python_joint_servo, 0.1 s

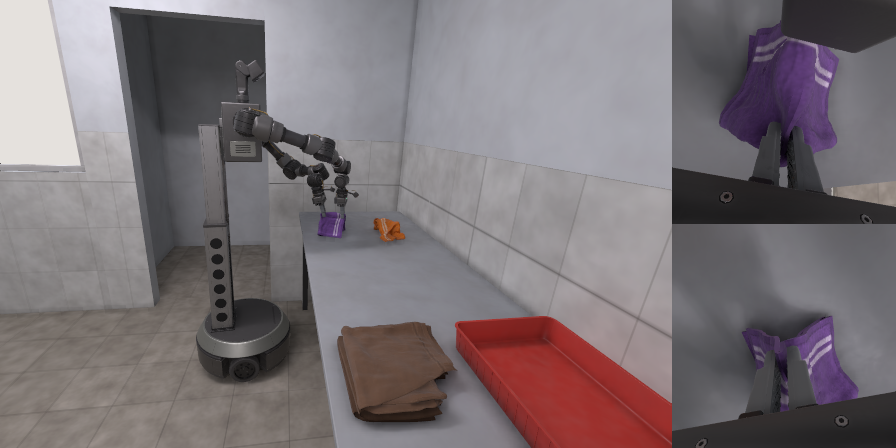R joints 75 -1 -113 53 -61 -3 -10, 585 -69 118, 6 0 -100, -38 -92 -2, 8. L joints 41 -2 -58 75 -82 -67 115, 484 -31 119, 27 -9 -96, -39 -92 -3, 8. Torso joints 935. Base. Camera 91 -1797 638, 24 92 -30, 97 -24 4
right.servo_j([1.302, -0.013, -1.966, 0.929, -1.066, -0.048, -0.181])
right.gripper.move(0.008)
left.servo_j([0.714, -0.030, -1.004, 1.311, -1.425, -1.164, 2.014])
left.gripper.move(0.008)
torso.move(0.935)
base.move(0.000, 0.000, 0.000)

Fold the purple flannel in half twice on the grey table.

right.servo_j([1.320, 0.038, -1.904, 1.001, -1.117, -0.093, -0.025])
right.gripper.move(0.001)
left.servo_j([0.833, 0.014, -1.143, 1.352, -1.451, -0.993, 2.019])
left.gripper.move(0.004)
